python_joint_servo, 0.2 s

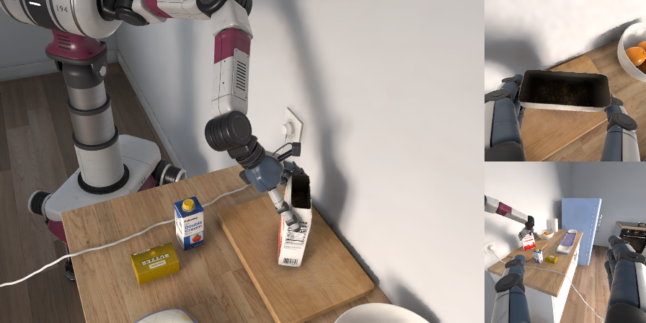R joints 137 43 47 138 -40 27 57, 439 20 1335, 44 89 -7, 89 -44 10, 126, tips 0 -75 145, 23 74 147, 0 74 147, -23 74 147. L joints 140 62 -2 73 83 64 20, 392 806 1083, -17 64 -75, 97 26 0, 125, tips 0 70 146, 23 -71 147, 0 -72 147, -23 -72 147. Torso joints 324. Camera 1122 906 1812, -72 -23 -65, -34 94 5
right.servo_j([2.399, 0.754, 0.816, 2.412, -0.692, 0.473, 0.992])
right.gripper.move(0.126)
right.move_thumb(0.000, -0.075, 0.145)
right.move_index(0.023, 0.074, 0.147)
right.move_middle(0.000, 0.074, 0.147)
right.move_ring(-0.023, 0.074, 0.147)
left.servo_j([2.445, 1.080, -0.042, 1.276, 1.441, 1.111, 0.350])
left.gripper.move(0.125)
left.move_thumb(0.000, 0.070, 0.146)
left.move_index(0.023, -0.071, 0.147)
left.move_middle(0.000, -0.072, 0.147)
left.move_ring(-0.023, -0.072, 0.147)
torso.move(0.324)

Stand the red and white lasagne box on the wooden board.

right.servo_j([2.399, 0.757, 0.816, 2.412, -0.694, 0.471, 0.993])
left.servo_j([2.491, 1.061, -0.056, 1.327, 1.440, 1.144, 0.375])
left.gripper.move(0.123)
left.move_thumb(0.000, 0.069, 0.147)
left.move_middle(0.000, -0.070, 0.148)
left.move_ring(-0.023, -0.071, 0.148)
